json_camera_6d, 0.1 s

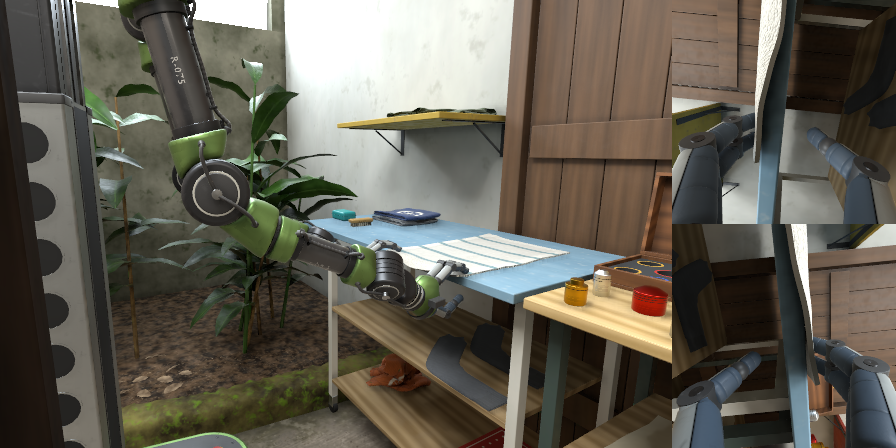R 275 136 912, 80 -14 58, -3 -98 -20, 51, tips 0 -34 145, 12 34 147, -12 33 147. L 159 101 1112, 92 -11 37, 4 98 19, 51, tips 0 34 146, 12 -34 147, -12 -34 147. Base. Camera 1073, 0 -98 -18
{"right": {"position": [0.275, 0.136, 0.912], "rotation": [-0.595, -0.141, 0.792, -0.031, -0.980, -0.197], "gripper": 0.051, "thumb": [0.000, -0.034, 0.145], "index": [0.012, 0.034, 0.147], "middle": [-0.012, 0.033, 0.147]}, "left": {"position": [0.159, 0.101, 1.112], "rotation": [0.385, 0.161, -0.909, 0.036, 0.981, 0.189], "gripper": 0.051, "thumb": [0.000, 0.034, 0.146], "index": [0.012, -0.034, 0.147], "middle": [-0.012, -0.034, 0.147]}, "base": [0.000, 0.000, 0.000]}

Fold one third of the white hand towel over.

{"right": {"position": [0.264, 0.136, 0.906], "rotation": [-0.595, -0.141, 0.791, -0.029, -0.980, -0.197], "gripper": 0.035, "thumb": [0.000, -0.034, 0.145], "index": [0.012, 0.027, 0.146], "middle": [-0.012, 0.029, 0.146]}, "left": {"position": [0.148, 0.100, 1.107], "rotation": [0.385, 0.163, -0.908, 0.033, 0.981, 0.190], "gripper": 0.035, "thumb": [0.000, 0.034, 0.146], "index": [0.012, -0.027, 0.146], "middle": [-0.012, -0.028, 0.145]}, "base": [0.000, 0.000, 0.000]}
